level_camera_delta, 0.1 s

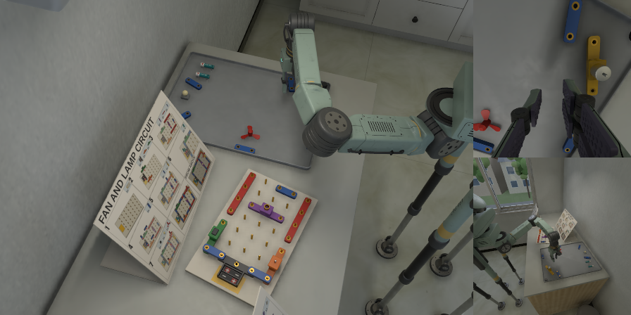R 207 1125 1075, 1 100 -1, 99 0 14, 26. Base. Camera 1227, 2 82 58, 100 -3 0

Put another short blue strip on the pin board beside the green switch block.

R511503553501510500500
